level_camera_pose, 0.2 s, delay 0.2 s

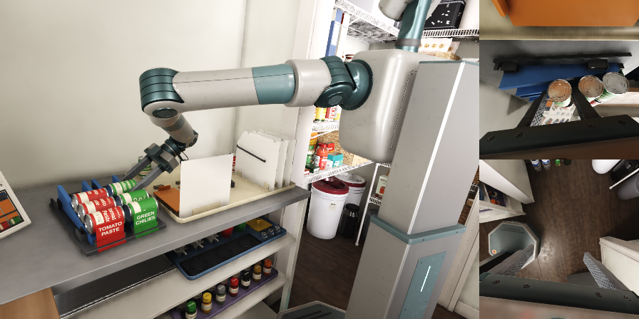R 835 325 1229, 0 100 0, 92 0 39, 128. L -329 376 820, -60 61 -52, 72 14 -68, 61. Base. Camera 467, 3 29 96, 100 -10 0
R709581557500600500592500539128 L418594455440561448572514432061 B500500500

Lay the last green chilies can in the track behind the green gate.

L416584459439562450570513430061
